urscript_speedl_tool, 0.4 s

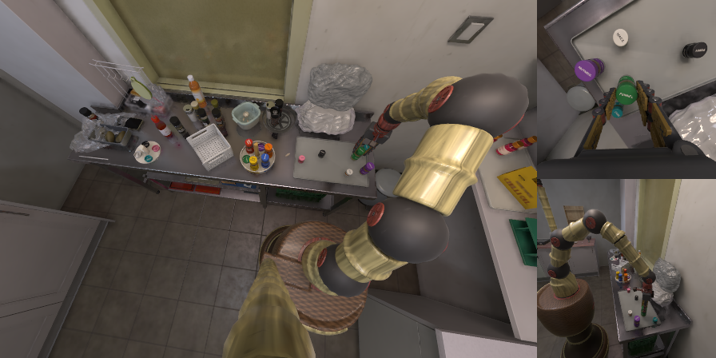R 479 815 471, 0 100 0, -85 0 52, 40. Base. Camera 928, 0 93 36, 100 0 0

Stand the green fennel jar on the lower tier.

speedl(in_tool([0.118, 0.189, -0.072, -0.01, 0.00, -0.04]), a=5)
rq_move(189)
set_base([0.000, 0.000, 0.000])
